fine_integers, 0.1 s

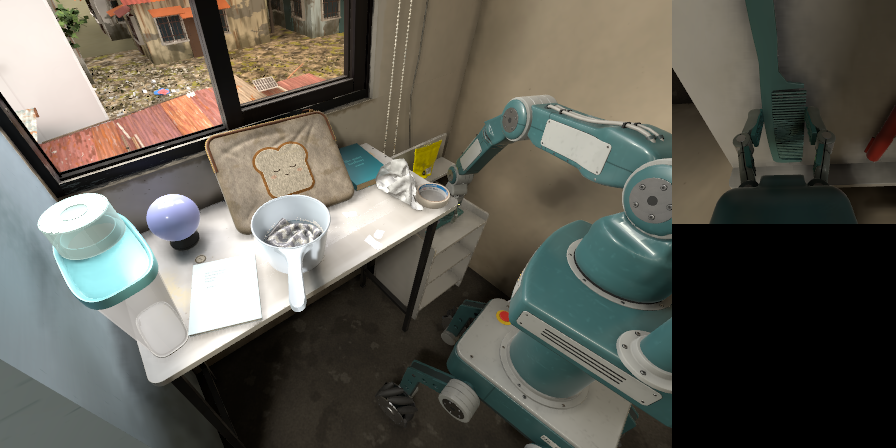R 482 -327 462, 0 -1 -100, 99 -15 0, 40. Base. Camera 114 618 1311, 53 -50 -69, -70 -72 -2
48208,-32746,46169,23787,20388,-59,4005,0,0,0

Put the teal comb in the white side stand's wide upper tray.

48166,-32748,44891,23775,20373,-52,3039,-3,-10,0
